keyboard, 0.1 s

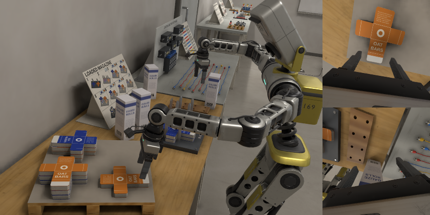R 276 603 1833, 0 100 0, -23 0 97, 110. L -10 655 956, -20 98 -3, -14 0 99, 82. Base. Camera 771, 4 40 91, 100 -9 0

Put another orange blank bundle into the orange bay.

L> f6
